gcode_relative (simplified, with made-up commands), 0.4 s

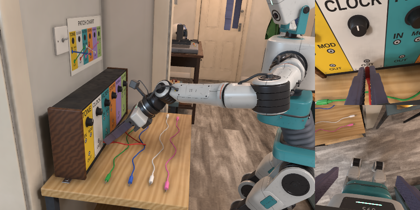R 304 28 427, 0 0 -100, 0 -100 0, 128. L 534 582 71, 67 27 -69, 37 -93 0, 11. Camera 27 1216 499, 43 -83 -35, -88 -47 4

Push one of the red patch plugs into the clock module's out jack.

T2 G91 G1 X12.7 Y4.8 Z-0.1 A0.0 B0.0 C0.0 S0.0
